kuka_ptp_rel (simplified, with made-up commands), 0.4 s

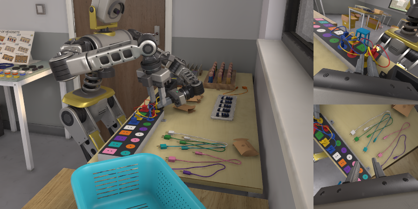R joints 89 57 -74 88 -80 95 -46, 488 -286 961, 5 25 -97, 98 -20 0, 37. L joints 52 31 -71 83 -50 85 -94, 329 17 816, -66 -67 -33, -71 70 0, 11. Torso joints 330. Base. Camera 982 -1195 1320, -45 82 -34, 88 48 0

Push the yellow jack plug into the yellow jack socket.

L: PTP_REL {A1 -0.52, A2 -0.47, A3 -0.22, A4 -1.02, A5 -0.41, A6 0.03, A7 -0.91}
L: GRIP(0.0)
